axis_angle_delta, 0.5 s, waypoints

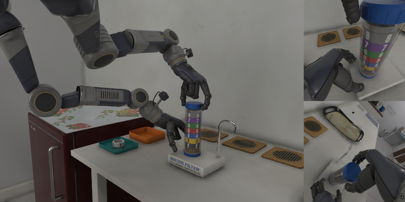R 593 -87 215, 0 0 -100, 6 -100 0, 66, tips 15 7 124, 24 87 125, 6 88 125, -10 40 66, -22 39 60. L 594 -45 55, -1 -54 -84, -100 0 1, 71, tips 15 -3 124, 24 -90 125, 6 -89 125, -10 -40 66, -21 -39 60. Base. Camera -76 -592 388, 67 72 -19, 73 -68 1

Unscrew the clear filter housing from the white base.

right position: 0.0 0.0 -0.2; rotation: -0.02 -0.01 1.00 4.4; gripper: 3.9; thumb: 0.0 1.5 0.0; index: -0.1 -0.9 0.0; middle: 0.0 -1.0 -0.1; ring: 0.0 0.0 0.1; little: 0.0 0.0 -0.1
left position: -0.1 -0.1 -0.8; rotation: 0.20 0.96 -0.20 0.3; gripper: 7.2; thumb: 0.0 0.0 0.0; index: 0.0 0.0 0.0; middle: 0.1 -0.2 0.1; ring: 0.0 0.0 0.0; little: 0.0 0.0 0.0
base: -0.1 0.0 0.0
